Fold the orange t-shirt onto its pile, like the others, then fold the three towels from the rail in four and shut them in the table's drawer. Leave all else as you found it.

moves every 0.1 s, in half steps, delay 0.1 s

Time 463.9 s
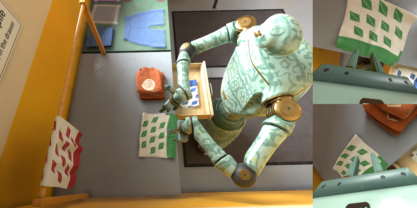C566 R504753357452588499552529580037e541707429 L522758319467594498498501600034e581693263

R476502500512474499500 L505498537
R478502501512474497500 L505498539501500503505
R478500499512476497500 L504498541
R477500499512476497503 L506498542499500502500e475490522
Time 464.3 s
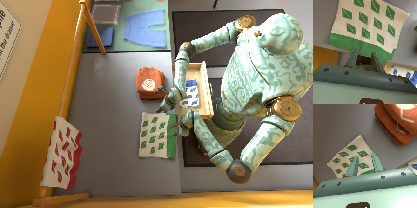C566 R499753357455589499537520591037e541705428 L523757327465594499497500600039e577694267

R477502497512474497500 L508500543
R479502497512474499500 L509500545499502502500
R480502500512476499500 L509500545501500503500
R478502499512476497500 L508500547501500503504
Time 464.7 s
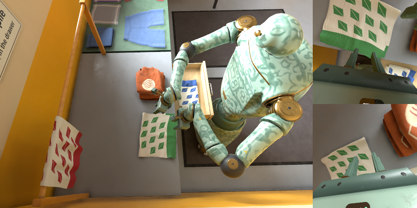C566 R493753357457590499519510598040e541703425 L524757337464593499498501600039e571693273

R479502497512476497500 L508502547
R481500498510476498503 L509502545499500502500
R489500500507486499500 L505502528
hold
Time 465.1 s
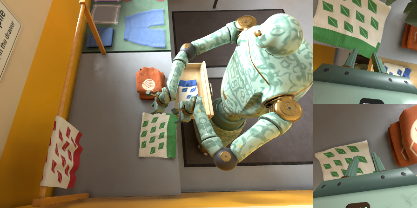C566 R489753357460591499502502600043e541701422 L526757346463593499498501600043e566694279

hold
hold
hold
hold
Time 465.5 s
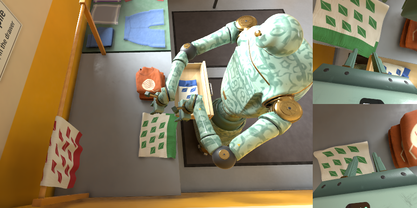C566 R489753357460591500502501600043e541701422 L526757346463593499498501600043e566694279

R498502504 L501502503 B500500501
R498502510 L500502509500502500500 B500501503
R498502519500502500500 L496502518500504500500 B501502506
R498502530500504500500 L496500524500504500500 B501504510
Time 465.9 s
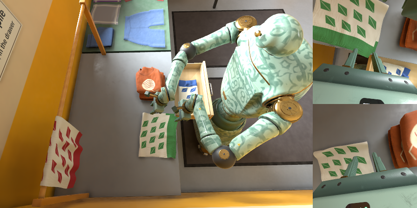C566 R489753357459591500501501600043e540702423 L526757347463593499498501600043e566694280

R497502538500506500500 L495502531500504500500 B501505513
R496502544500508500500 L493502536502506501500 B501506516
R495500550500508500500 L492500542502508501500 B501506518
R495502557500508500500 L493500547499508502500 B501507520
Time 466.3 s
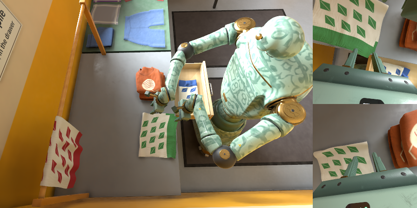C566 R489753357459591500502501600043e537703425 L526757347463593499498500600043e568695279

R493502560500508500500 L492502549499508502500 B502508521
R492502562500508500500 L491502551500510500500 B502508522
R492502562501508498500 L491502551500510500500 B502508522
R494502563501510498500 L493500551500508500500 B501508522
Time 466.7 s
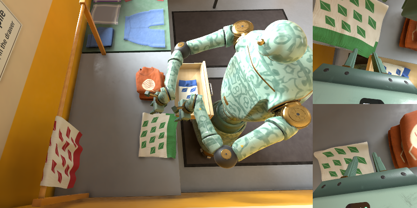C566 R489753357460591499501501600043e532703426 L526757347463593499498501600043e569696280

R496502559500510500500 L492500549500508500500 B501508521
R496502555500508500500e494490548 L493502545502508501500 B502507520
R495502550500506500500 L493502541502508501500 B502506518
R494502543500506500500 L493502536500506500500 B501505515
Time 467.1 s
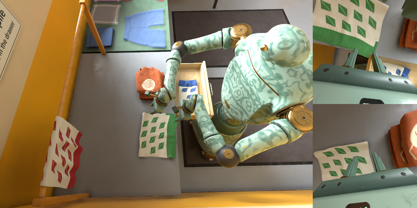C566 R489753357459591499501502600043e528702427 L526757346462593499498500600043e572697280

R496502535 L496502529500506500500 B501505512
R500500526500504500500 L499502522 B501504509
R500502515 L499502513 B500502506
hold
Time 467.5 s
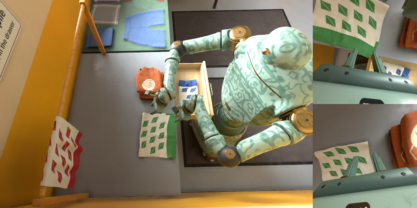C566 R489753356459591499501502600043e527702427 L526757346463593499498500600043e573697281

hold
hold
hold
R496510498501500498500 L500508504
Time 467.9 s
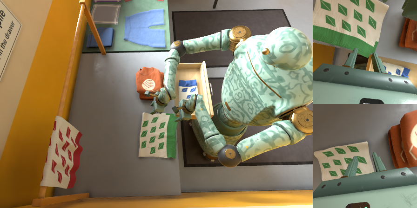C566 R489753357459591499501502600043e527702427 L526757346463593499498500600043e573697281

R494518499500500496500 L497514512499500497500
R490526498501500494500 L495520515500502496500
R487530499501500494500 L495524515500502496503
R488532497499500493500 L495528515500502496500
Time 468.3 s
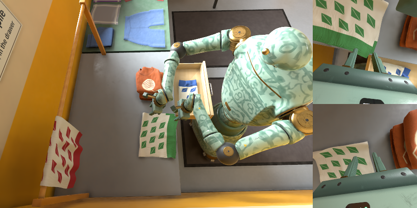C566 R487758356463593500501501600043e528704425 L525760349465594499498501600046e572699284

R488534497500500491500 L495530517500502496500
R487538499500500491500 L493530516500502496500
R488540497500500491500 L492532514500502496500
R488540497500500491500 L493534510501502494500
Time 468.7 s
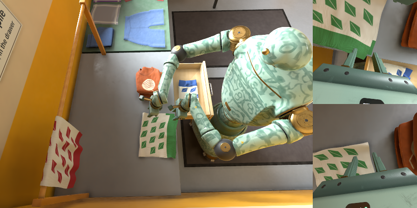C566 R484765356470595499501501600043e529707422 L524767353469595499500501600046e572703289

R489538500499500493500 L494532508
R490534498501500494500 L494530508500500496500
R492530499501500494500 L493528506500502496500
R495528498500500496500 L496524505500502496500
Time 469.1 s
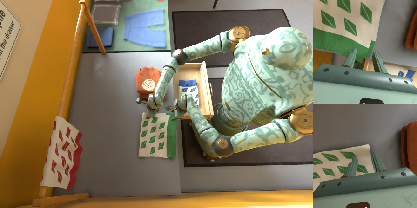C566 R482773355476597500502501600043e530710418 L522773354473596499501501600046e572706293

R496524500499500497500 L497520503
L497512503501500498500
R500504500
R501502498500500500500
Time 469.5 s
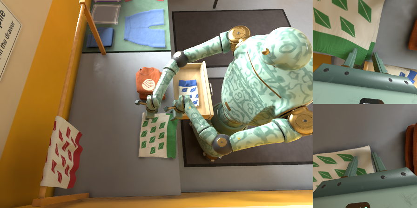C566 R481776355477597499502501600043e531711416 L521776355474597500501501600046e572708295

hold
hold
hold
R500502500498500499500 L502502501497500501500
R500506500492500499500 L500506500491500500500
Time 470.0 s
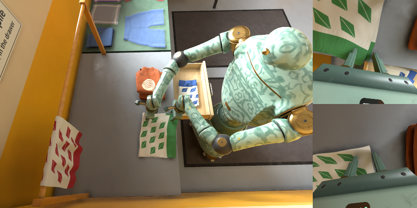C566 R481776355477597499502501600043e531711416 L521776355474597499501501600046e572708295

R499510502487500499500 L498510499487500501500
R499510502 L498510499
R498510499 L500510500
R499510497 L500510500500500500503
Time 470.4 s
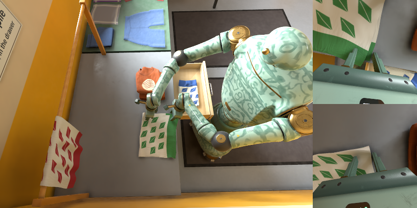C566 R481777355478597494502507600044e531712419 L521777355473596494501507600045e571707298

R499512497 L500510500500500500503
R499510497 L500510500498500499503
hold
hold
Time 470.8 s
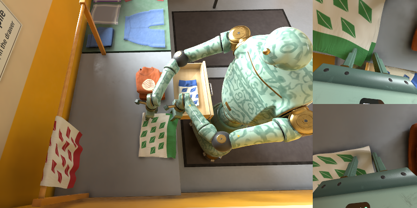C566 R481777355478597495502506600044e531712418 L521776354474596493501508600047e571707298

hold
R499508497
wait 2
R499508497497500501494 L500510500501500498493
R498508495 L501510498503500499500
R499508493497498501493 L501508494502500501495
R500508491500498500500 L499508493502500501500
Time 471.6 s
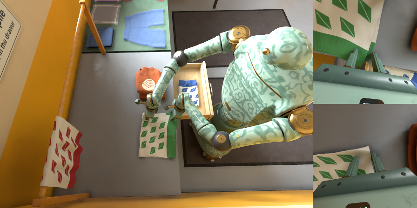C566 R481777355478597495502506600033e531712418 L521777355474596495501506600036e572708297

R499508493500500500494 L500508491503500499494
R500508491500500500500 L500508491503500499500
R499508493502500501494 L501510494503500499495
R499508493 L499510493
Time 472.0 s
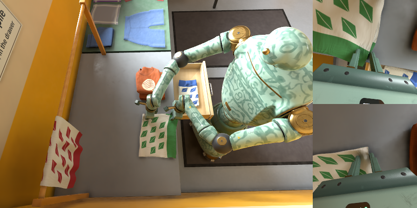C566 R481777354478597496501505600022e531712416 L521777353473596496502504600025e572708295

R500508496500500500497 L501510494500500500495
R500508496 L501510494500500500500
R499508497500500500494 L501510494501500498493
R500510496
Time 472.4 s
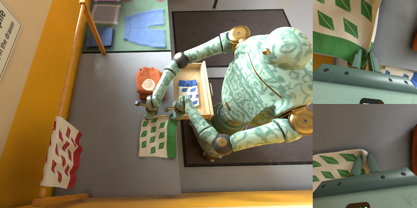C566 R481777353478597496501505600014e531712415 L521777352473596497502504600014e572708294

R500510496500500500495 L502510495501500498496
R500510496 L501510492
R500510496502500501495 L501512494500500500495
R501510494 L501512492
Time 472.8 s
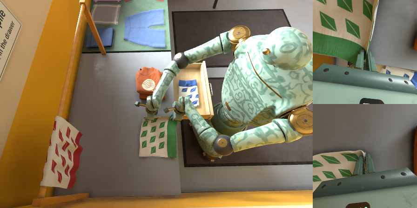C566 R481777352477597495501505600004e532712414 L521777352474596497502504600006e572708294

R500510496 L501512492
R499510497 L501510492501500498500
hold
hold
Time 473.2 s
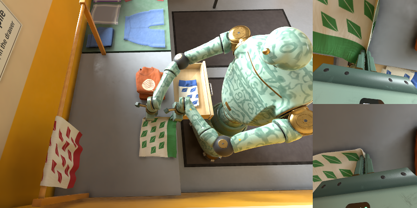C566 R481777351477597496501505600004e532712413 L521776351473596497502503600005e573708293

L501512498
hold
hold
R499490493505500498500 L500496489504500500500
R500472485509500500500 L501478483507498499500
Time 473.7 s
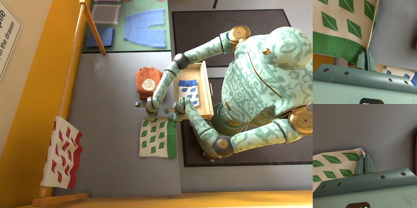C566 R481776351477597497501503600004e532711412 L521776350473596498502503600003e573708291

R500458480507500503500 L503464479506498501500
R504452482 L504454482
R503450484501500503500 L505452485501500503500
R502450486501500503500 L503450484499500502490
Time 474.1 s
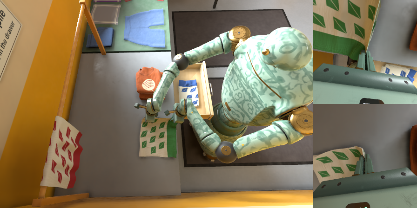C566 R481766347476597500501500600004e530707409 L521766346472596501501500600003e573703284

R503446484500500504500 L503446484499502502500
R504446486498502504500 L503446484
R503466493 L504468491
R501492498
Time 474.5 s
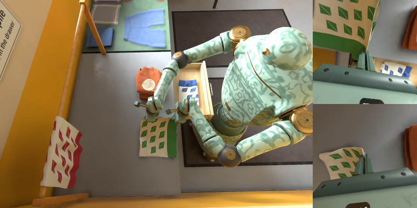C566 R482755344474596500502501600004e529702409 L522756343471596501502500600003e573696280

L499502502
hold
L502502501
hold
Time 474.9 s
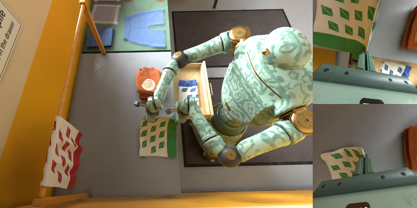C566 R482756344474596500502501600004e529702408 L522756343471596501502500600003e573696280

hold
hold
R504470495499500502500 L504470495498500504500
R507438488498502504500 L507436488496502505500
R509428489498504505500 L509426484496504505500
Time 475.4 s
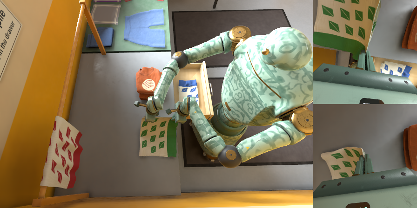C566 R482749343472596499503501600004e528699408 L522749342469595500503501600003e573692278

R509434489497506503500 L509434484497506503500
R508440492497506501500 L506438485496506500500
R508442497496506500500 L507442488494506499500
R510448502495508502500 L508448491494508499500
